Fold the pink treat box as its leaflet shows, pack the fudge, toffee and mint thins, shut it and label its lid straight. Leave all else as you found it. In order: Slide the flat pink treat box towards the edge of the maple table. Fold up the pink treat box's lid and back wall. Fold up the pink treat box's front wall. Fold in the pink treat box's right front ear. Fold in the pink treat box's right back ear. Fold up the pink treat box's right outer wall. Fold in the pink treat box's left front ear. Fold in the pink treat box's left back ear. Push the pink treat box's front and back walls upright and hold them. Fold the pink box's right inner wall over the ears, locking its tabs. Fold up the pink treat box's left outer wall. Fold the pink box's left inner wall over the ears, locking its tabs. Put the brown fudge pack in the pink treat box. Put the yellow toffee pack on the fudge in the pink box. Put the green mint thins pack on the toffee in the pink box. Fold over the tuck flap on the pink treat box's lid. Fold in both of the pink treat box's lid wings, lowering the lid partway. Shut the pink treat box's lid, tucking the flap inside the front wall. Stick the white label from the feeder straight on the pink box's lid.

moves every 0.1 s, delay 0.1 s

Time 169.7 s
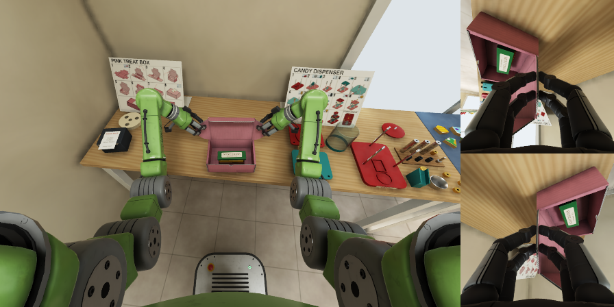C555 R536648384448580531450502413000t518495646i518508646m482508647r482495647e557627294 L466648385553580530452499588000t519506646i518493646m482493646r482506646e443626295 E500555

R495499493499519500500 L504499493500481499500
R495499493500519501500 L505499493500481499500
R494499493500518501500 L505499493500482499500
R494499493500518500500 L506499493500482500500
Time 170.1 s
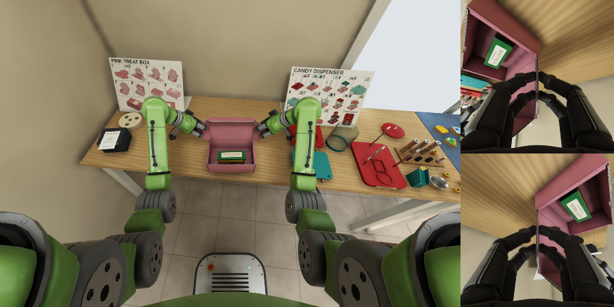C555 R534648382457580542431501428000t518495646i518508646m482508647r482495647e554631288 L468648383544580541432500574000t519506646i518493646m482493646r482506646e445630289 E500555

R494499494500518500500 L506499494500482500500
R494499495500518500500 L507499495500482499500
R493499495500519500500 L507499495500481499500
R492499495501519501500e494502494 L507499495501481500500e510509491
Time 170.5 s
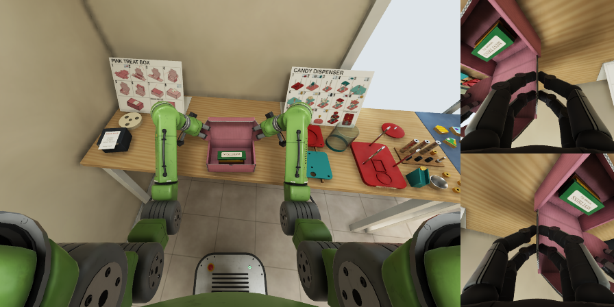C555 R532648381472580553413501452000t518495646i518508646m482507647r482495647e549636280 L470648381530580552414500550000t519506646i518493646m482493646r482506646e450635281 E500555

R493499496501518501500e490507492 L507499495501482500500e506506495
R493499496500518500500 L507499496500482499500
R492499497500519500500 L508499497500481499500
R492499497500519500500 L508499498501481500500
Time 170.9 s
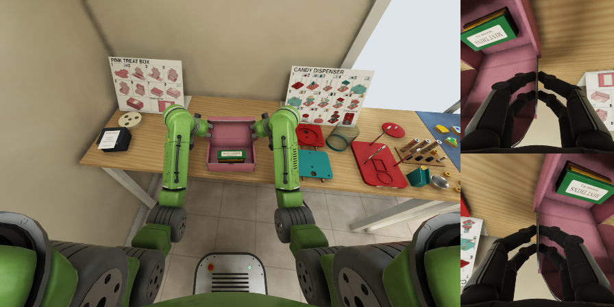C555 R530647380485580558404501473000t518495646i518508646m482508647r482495647e546637278 L472647380517580557404500529000t519506646i518493646m482493646r482506646e453636279 E500555

R492499497500518500500 L508499498501482500500
R492499498500518500500 L508499498500482500500
R493500498501517501500 L507500497501483499500
R495503493507511501500 L505503492507489499500
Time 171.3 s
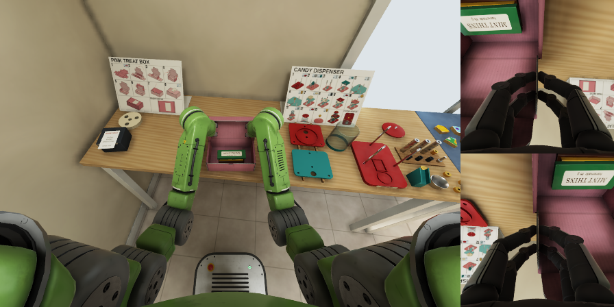C555 R527647379501580560400501500000t518495646i518508646m482507647r482495647e541636277 L475647380501580560400500502000t519506646i518493646m482493646r482506646e458636278 E500555

R498506487513504500500 L502506487514496500500
R500507483517500500500 L500508483517499500500
R500509483518500500500 L500509483518500500500
R500510484518500500500 L500510485518500500500
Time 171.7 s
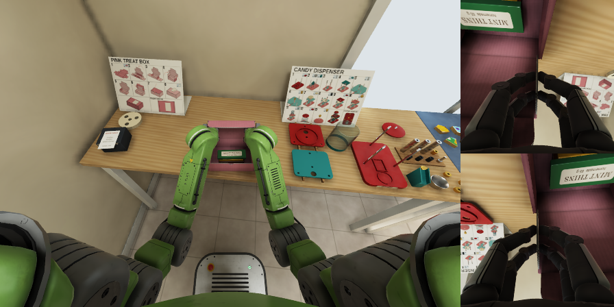C555 R526650375505567574400500507000t518495646i518508646m482508647r482495647e541642265 L476649376497567574400501495000t519506646i518493646m482493646r482506646e457641266 E500555

R500511486517500500500 L499511486518500500500
R500513487517500500500 L499513487517500500500
R500513488517500500500 L499514488517500500500
R501514488518500500500 L499514489518500499500
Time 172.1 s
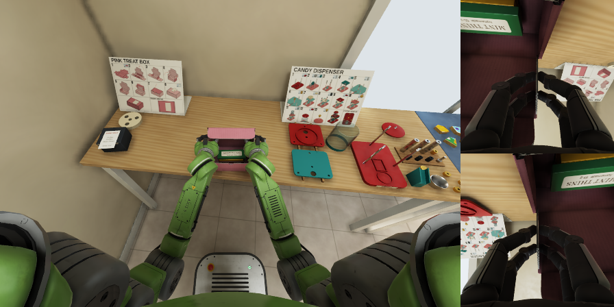C555 R526654370505547588400499507000t518495646i518508646m482508647r482495647e546647248 L476653371497547588400502495000t519506646i518493646m482493646r482506646e452647249 E500555

R501515489518500500500 L499515489518500500500
R501515490518500500500 L499515490518500500500
R501515491517500500500t500517491i500479489m500473485r500524486 L499515491518500500500i500521489m500524486
R500516492517500501500 L499516492517500499500
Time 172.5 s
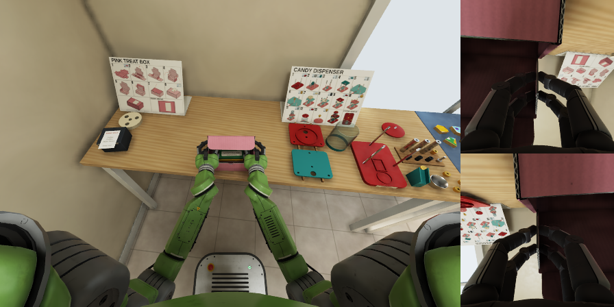C555 R526659367505524597400498506000t518495646i518508646m482508647r482495647e551649235 L475659367497524597400503496000t519506646i518493646m482493646r482506646e447648237 E500555

R500515494516500501500 L500515494516500499500
R499510496511500500500 L501510496511500500500
R499504498 L501504498505500500500
L500500499502500500500
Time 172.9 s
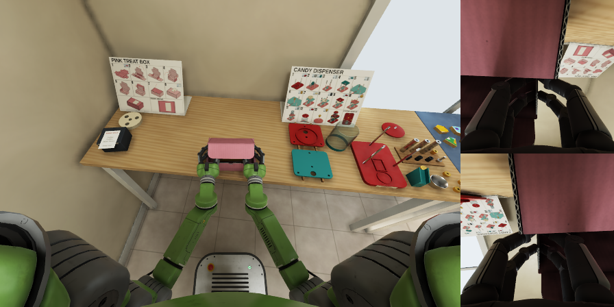C555 R526664365505506600400497505000t518495646i518508646m482508647r482495647e553649232 L476664365497506600400504497000t519506646i518493646m482493646r482506646e445649234 E500555

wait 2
R500499500500500500500t500514493i500482491m500477488r500521489
Rt500506497i500492497m500490496r500509496
Rt500499500i500501500m500501500r500499500
Rt500499500
Rt500499500i500502500m500502500r500499500
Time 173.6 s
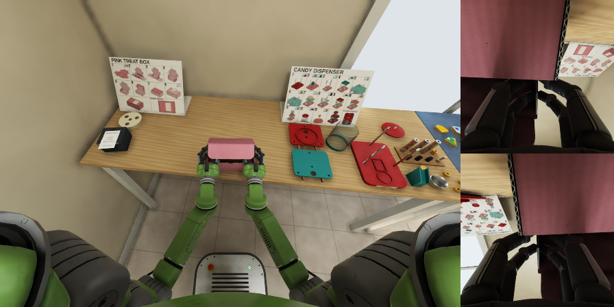C555 R526664365505506600400496505000t518493647i518509646m482508647r482493647e553649232 L476664365497505600400504497000t519506646i518493646m482493646r482506646e445649234 E500555

Rt500499500i500502500m500502500r500499500
Rt500496500i500504500m500504500r500496500
R500499499t500491499i500508500m500507499r500489499
Rt500491499i500506500r500491499
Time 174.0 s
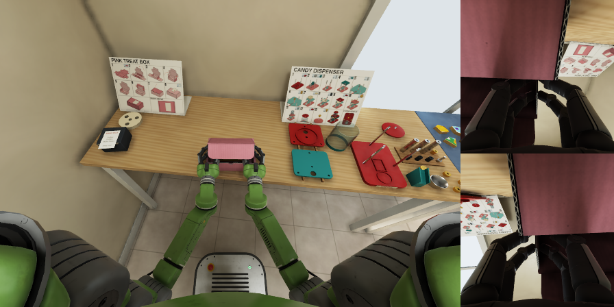C555 R526664365505506600400496505005t518490647i518511646m482511647r482491647e553649232 L476664365497505600400504497000t519506646i518493646m482493646r482506646e445649233 E500555

Rr500494500
R500499498t500499500r500499500
R500499484
R500498466
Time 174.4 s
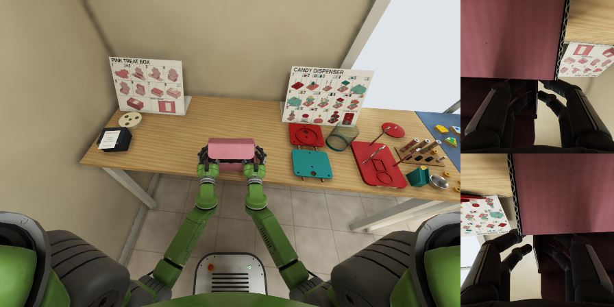C555 R526664365505506600400496505019t518481646i518517646m482517646r482483647e553649232 L476664365497505600400504497000t519506646i518493646m482493646r482506646e445649233 E500555

R511498464
R526497475
R538498487
R543499495t500498500i500503500m500503500r500497500
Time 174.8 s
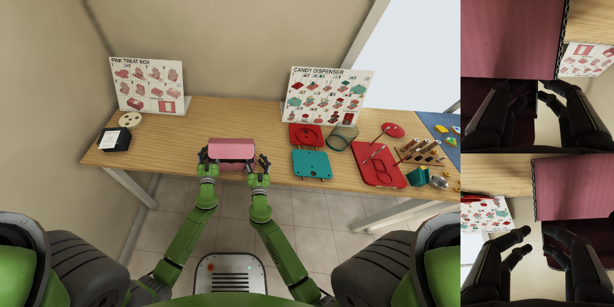C555 R531663353505506600400496505018t518483646i518517646m482517646r482483647e558647220 L476664365497505600400504497000t519506646i518493646m482493646r482506646e445649234 E500555

R534495512499501498500t500492500i500508500m500508500r500492500
R521487531498501495500t500487500i500513500m500513500r500487500e484500522
R511480541497501493500t500487500i500513500m500513500r500487500e489496536 Le500495501
R507480540495500492500e492488538 Le500499500
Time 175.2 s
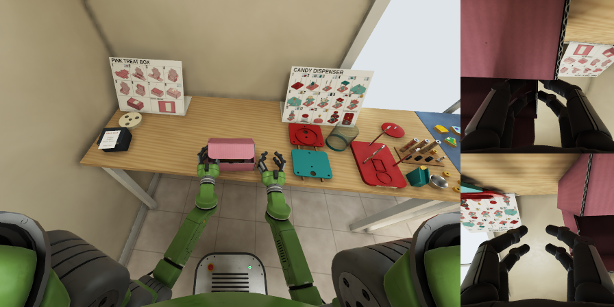C555 R545662358506507600400500506033t518475646i518524646m482524646r482476647e551647220 L476664365497505600400504497000t519506646i518493646m482493646r482506646e445649234 E500555

R505481537493499491500e495484536 Le500503500
R501477535491497489500e496480537 Le500502499
R497476533489495488500
R493477529488494487500
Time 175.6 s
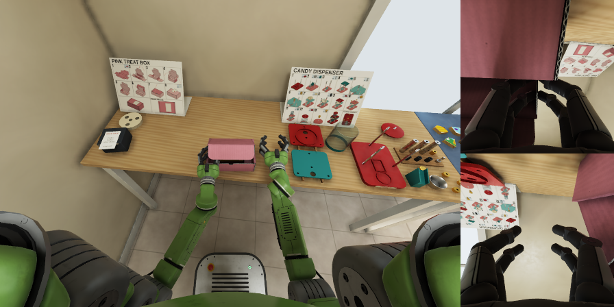C555 R547653374506515599401513504050t518467646i518533646m482533646r482467647e549641235 L476665365497505600400504497000t519506646i518493646m482493646r482506646e445650234 E500555

R490478524487493487500
R488480519487492488500
R487481514487492489500
R486483510487491489500
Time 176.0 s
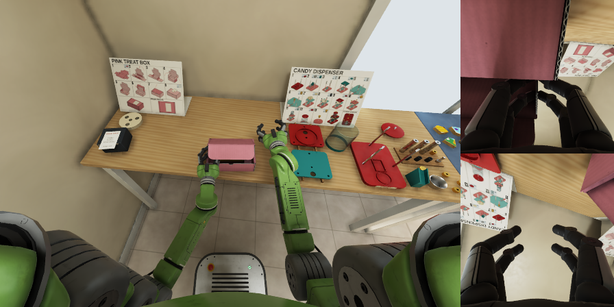C555 R544645385500532595405530490050t518467646i518533646m482533646r482467647e548634249 L476665365497505600400504497000t519506646i518493646m482493646r482506646e445650233 E500555

R485485506487491489500
R484486504487491490500
R484487503487492490500
R483488502487491490500
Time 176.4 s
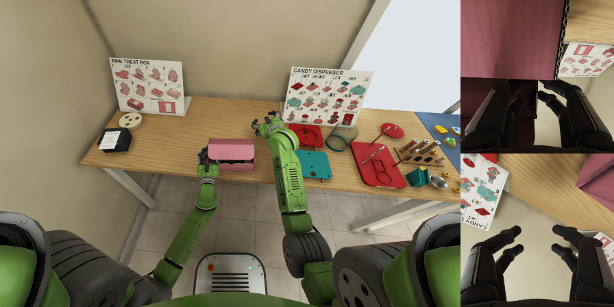C555 R537639388495550587413541472050t518467646i518533646m482533646r482467647e547629260 L476665365497505600400504497000t519506646i518493646m482493646r482506646e445650233 E500555

R482489500487491490500
R482489498487491491500
R481490496486490491500 Li500520490m500524486r500478487
R481491495486490490500
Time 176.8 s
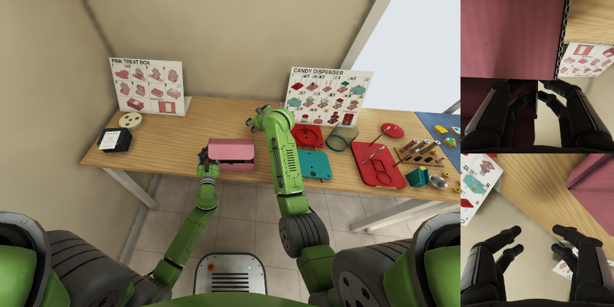C555 R530635389493566575424546453050t518467646i518533646m482533646r482467647e544621270 L476665365497505600400504497000t519506646i518493646m482493646r482506646e445650233 E500555

R481493494487490490500
R481494492487490491500
R480495491487490492500
R479495490487489492500
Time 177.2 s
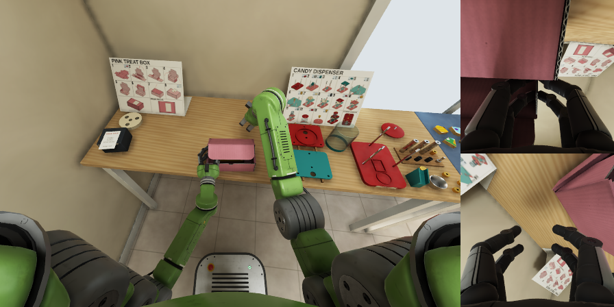C555 R522633386493580560439544434050t518467646i518533646m482533646r482467647e541613279 L476665365497505600400504497000t519506646i518493646m482493646r482506646e445650233 E500555

R479497489487489491500
R479499487488489491500
R479500485488489492500
R479502482488488493500
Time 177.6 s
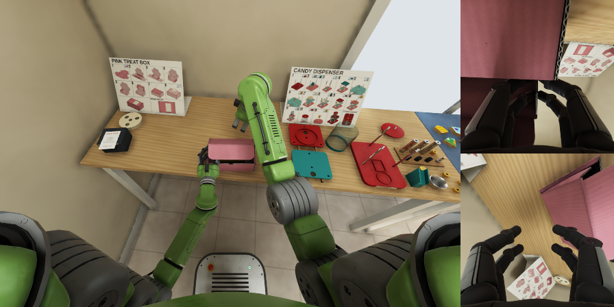C555 R513632381496590543457537418050t518467646i518533646m482533646r482467647e535605285 L476665365497505600400504497000t519506646i518493646m482493646r482506646e445650233 E500555

R479504481488487493500
R480509479489487493500
R480513476489487493500
R481519471490486495500
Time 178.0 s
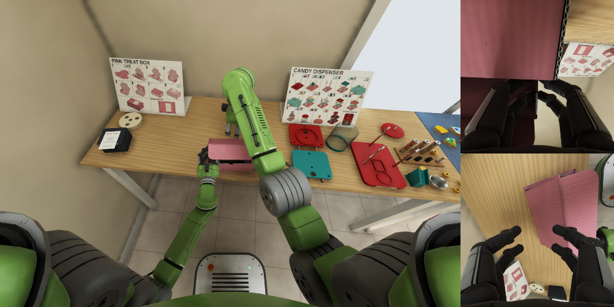C555 R504635373500596527476526406050t518467646i518533646m482533646r482467647e530599288 L476665365497505600400504497000t519506646i518493646m482493646r482506646e445650233 E500555

R483525468492486497500
R489530474492489499500
R494530482491492500500 Lt500487493i500516493m500520490r500482490
R498520491493496501500 Lt500495498i500506498m500508497r500493497
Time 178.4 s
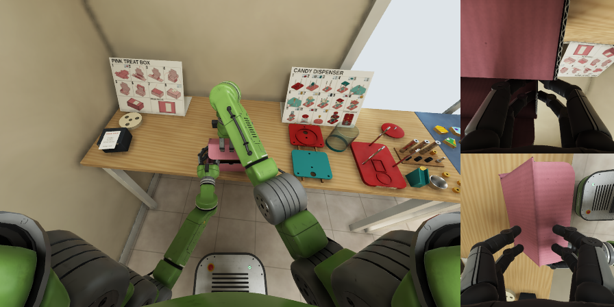C555 R497645361501599514496514401050t518467646i518533646m482533646r482467647e528602285 L476665365498505600400504497000t519506646i518493646m482493646r482506646e445650233 E500555

Lt500501500i500499500m500499500r500501500
Lt500501500r500501500
Lt500501500i500498500m500499500r500501500
Lt500501500i500498500m500498500r500502500
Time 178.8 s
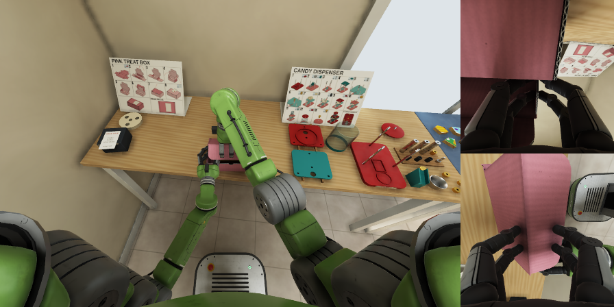C555 R496650359500600508499508400050t518467646i518533646m482533646r482467647e528603285 L476665365497505600400504497001t519508647i518491647m482491647r482508646e445650233 E500555

Lt500505500i500495500m500495500r500505500
Lt500509499i500493500m500491500r500508500
Lt500509499m500490500
Ri500500501 Lt500505499m500491499
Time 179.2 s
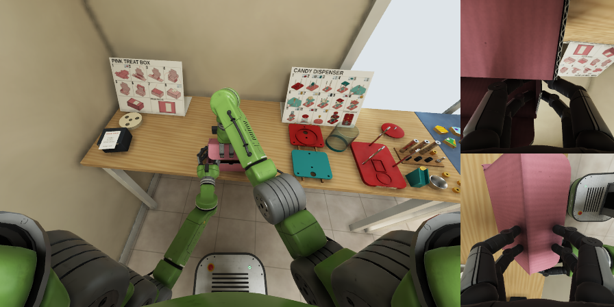C555 R496650359500600508499508400050t518467646i518533646m482533646r482467647e528603285 L476665365497505600400504497011t519514647i518487646m482487646r482513646e445650233 E500555

Lt500501500
Lt500498500m500497500
hold
Lm500500501
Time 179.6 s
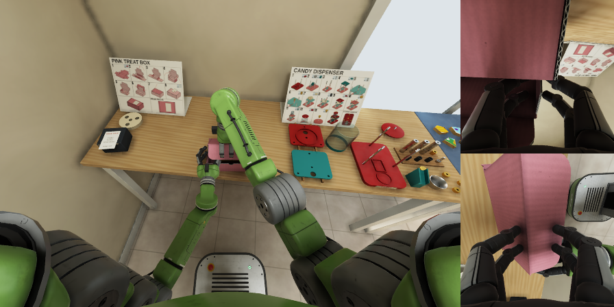C555 R496650359500600508499508400050t518467646i518533647m482533646r482467647e528603285 L476665365498505600400504497018t519517646i518483647m482478646r482517646e445650233 E500555

Lm500502500
Lm500502500
Lm500503500
Ri500501500r500501499 L501500500
Lm500502500
Rr500501500 L501500500m500502500
Lm500502501
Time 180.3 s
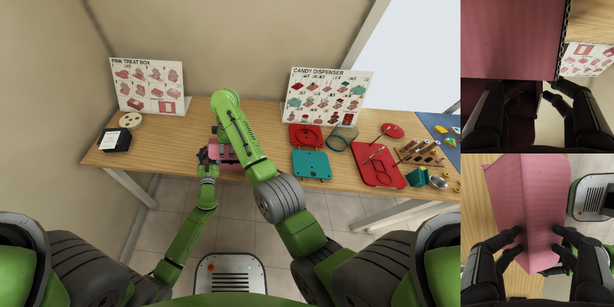C555 R496650359500600508499508400050t518467646i518533647m482533646r482467646e528603285 L476665365497505600400504497018t519517646i518483647m482481646r482517646e445650233 E500555

hold
hold
L501499483
L499498468
Rr500501500 L488497469
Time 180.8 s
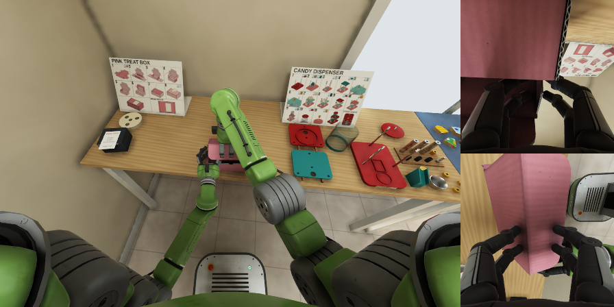C555 R496650359500600508499508400051t518467646i518534647m482533646r482467646e528603285 L476665363498505600400504497018t519517646i518483647m482483647r482517646e444649231 E500555

L476498479m500499499
L466499489
L463499497500499499500t500503500i500497500m500496499r500503500
Ri500499500 L468495508497496497500t500509500i500491500m500491500r500509500
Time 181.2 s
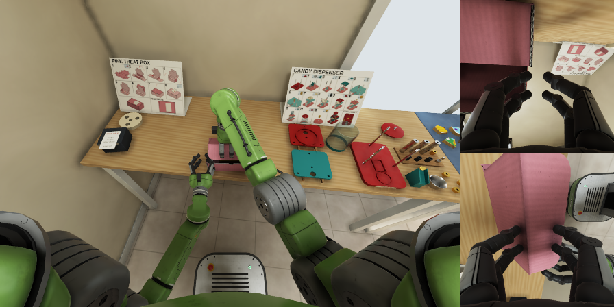C555 R496650359500600508499508400051t518466646i518534647m482533646r482466647e528603286 L465664354498505600400504497018t519517646i518483647m482482646r482517646e442647219 E500555

Rr500502500 L475492518493492494500t500514500i500486500m500486500r500514500
L481489522491490491500t500516500i500483500m500483500r500517500
L484490522490490490500t500517500i500482500m500482500r500518500
L487491520489490489500i500487500r500513500
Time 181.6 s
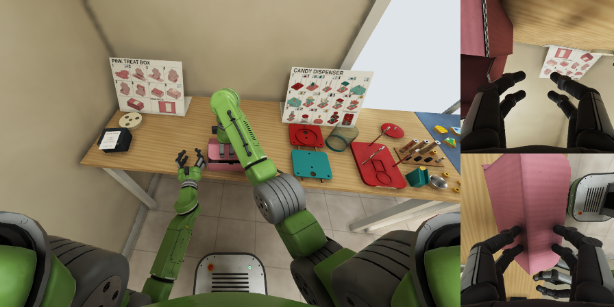C555 R496650359500600508499508400051t518466646i518534647m482533646r482467647e528603285 L454661361488516598402513486050t519534646i518468647m482467646r482532647e446648226 E500555

L489492517489490488500m500493500
L491492515489490487500
Ri500498499 L493493514489490487500
L495494513489491487500
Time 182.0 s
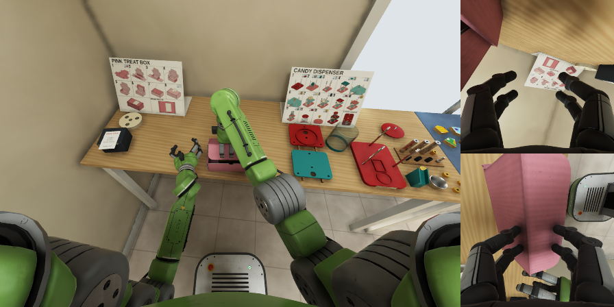C555 R496650359500600508499508400051t518466646i518534647m482533646r482467647e528603285 L450659368479531593408525471068t519542646i518458647m482457647r482542647e448649234 E500555

Ri500499500 L497495511489492487500
L499495509489492487500
Ri500501500 L500495508490492487500
Ri500501500 L501496507490492486500
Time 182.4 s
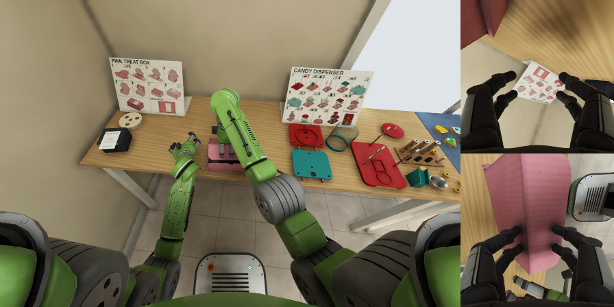C555 R496650359500600508499508400050t518466646i518532646m482533646r482467647e528603285 L448657373476549584418536455069t519542646i518458647m482457646r482542647e451649247 E500555

L501497505490492486500
L502498504489493486500
L503498504489493486500
L504498504490493486500
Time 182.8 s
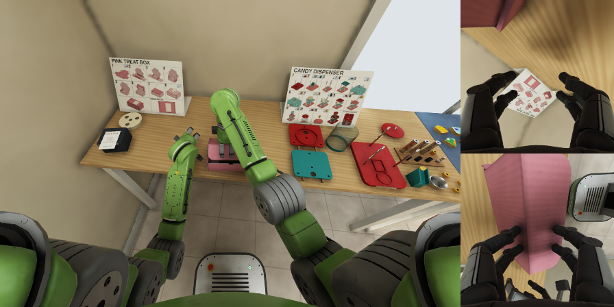C555 R496650359500600508499508400050t518466646i518533646m482533646r482467647e528603285 L449657375479566572432544441069t519542646i518458647m482457646r482543647e452647260 E500555

L506499503490494486500
L506500501489494486500
L506500501489494486500
L507501501490494486500
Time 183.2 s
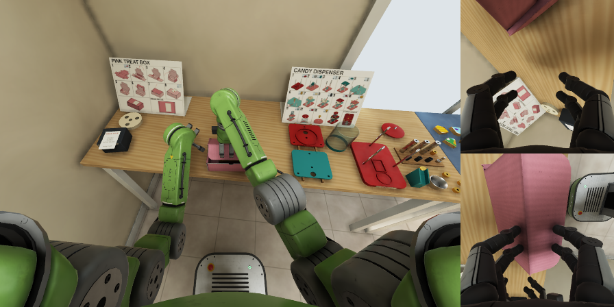C555 R496650359500600508499508400050t518466646i518533646m482533646r482467647e528603285 L451657376489581558450546427069t519542646i518458647m482457646r482543647e452642273 E500555

L507501500490495485500
L507502499490495485500
L508502499489495485500
L508503498489495485500
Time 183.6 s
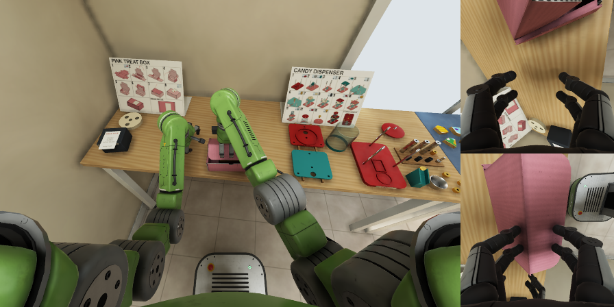C555 R496650359500600508499508400050t518466646i518533646m482533646r482467647e528603285 L454659376503589545466543417069t519542646i518458647m482457646r482543647e450638281 E500555

L508503498489496486500
L508504498489496486500
L509505497489496485500
L508505497489496485500
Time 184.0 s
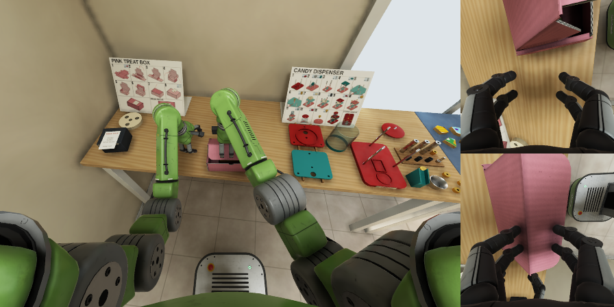C555 R496650359500600508499508400050t518466646i518533646m482533646r482467647e528603285 L458661376518593532478536409069t519542646i518458647m482457646r482543647e449635285 E500555

L508506496489496486500
L508506496489497486500
L509507495489497486500
L508507496489497486500
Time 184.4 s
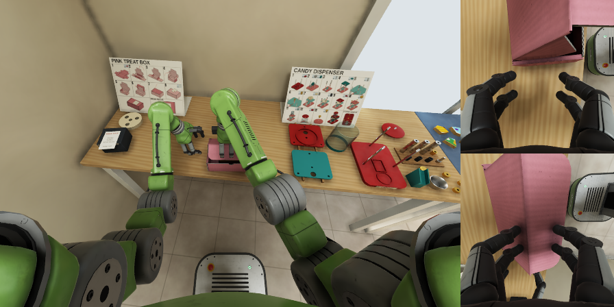C555 R496650359500600508499508400050t518466646i518533646m482533646r482467647e528603285 L462663374536591518490523403069t519542646i518458647m482457646r482543647e446631290 E500555

L508508495488497486500
L508508495488498486500
L508509494489498486500
L507513495492498489500
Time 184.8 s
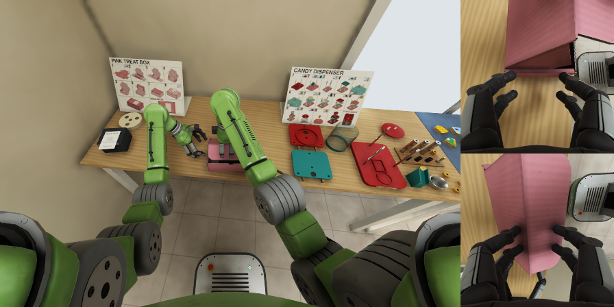C555 R496650359500600508499508400050t518466646i518533646m482533646r482467647e528603285 L466667372554584504497507400069t519542646i518458647m482457646r482543647e443628294 E500555

L505519497496499495500
R501501499504500500500r500501500 L504518498
R501503499510500500500
R501504498514500500500 Li500498501
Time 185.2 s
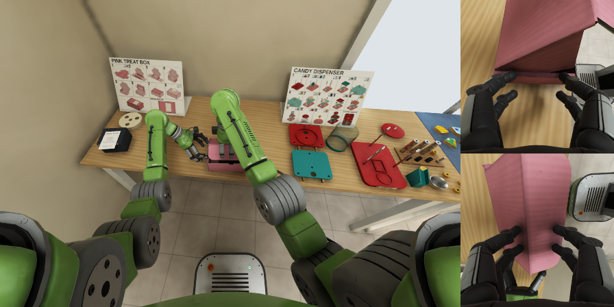C555 R496650359500599510499510401050t518466646i518533646m482533646r482467647e529604284 L468673371562579499499500400067t519542646i518459646m482457646r482543647e441628295 E500555

R501505499515500500500 Li500497501
R500507503513500500500 Lt500502501
R501511508511500500500
R501514513505500500500
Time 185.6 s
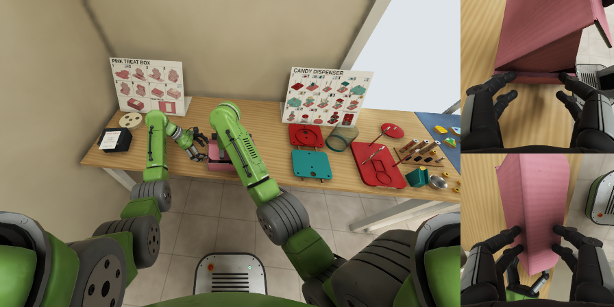C555 R496652360500596529499529404051t518466646i518533646m482533646r482467647e531612276 L468673372562578500499501400067t519541646i518458646m482457646r482543647e441628296 E500555

R501517516497500500500i500499501
R501513514494500500500 Lt499503500i500497500
R501506508
Rr500500501 Lt499503501i500496501
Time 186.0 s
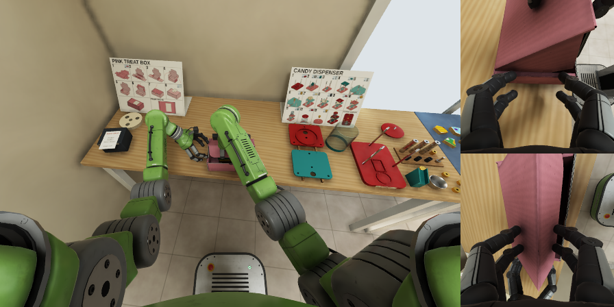C555 R496658366500596529499529404052t518466646i518534647m482534646r482467647e530613280 L468673372562578500499500400067t519542647i518459646m482457646r482543647e441628296 E500555

Rr500499500 L502505497i500495501
R501500499i500497500m500498501
R500504497504500500500 Lt500503500i500495501
R500510493511502500500 Li500495501
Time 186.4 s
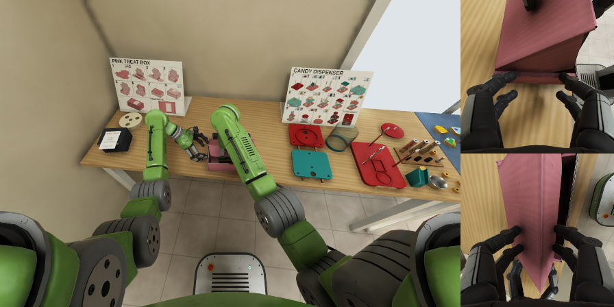C555 R496658366500596528499528404052t518466646i518534647m482534647r482467647e530613280 L468673372562578499499500400068t518542647i518458646m482457646r482543647e441628297 E500555

R500513489515502500500i500497500m500498500r500501500 Li500494501
R500513488516501500500 Lt500503500
R501510490i500496499m500496499r500503499 Li500493501
R501507491499500500500t500506499i500492498m500492498r500509498
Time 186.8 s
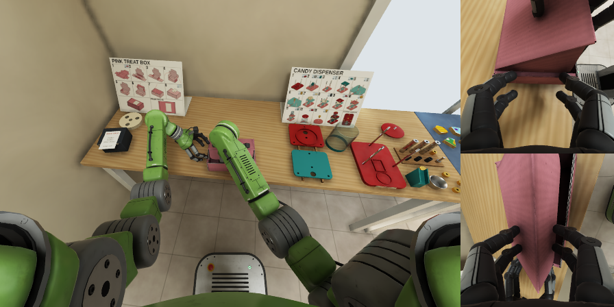C555 R496662363501589545497545411052t518465646i518533647m482534647r482464647e533621269 L468673372562578500499501400068t518543647i518459647m482457646r482543647e441628296 E500555

R500505492490500500500t500508499i500491498m500491498r500512498 Li500493500
R500505491485500500500i500493499
R501508488485500500500r500508499 Lt500502500i500492500
R501512484486500500500t500506499i500494499m500494499r500509499
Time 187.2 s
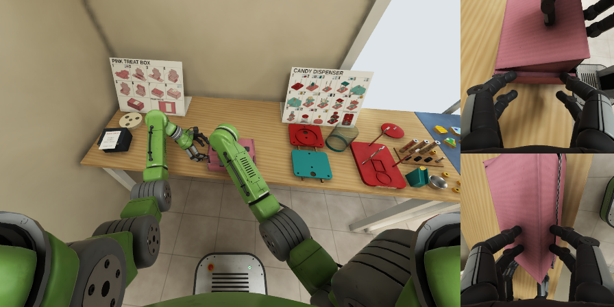C555 R496664359501593536497537407042t518469646i518527646m482527646r482468646e533620270 L468673372562578500499501400069t518544647i518459646m482457646r482543647e441628296 E500555

R501512485490500500500t500503500i500497500m500497500r500507500 Lt500501500
R501510491495500501500t500499501i500503501m500503501r500503500 Li500491501
R501510494t500494502i500511502m500510502r500495501 Li500491501
R500510495498500500500t500494501i500510501r500494501 Li500491501
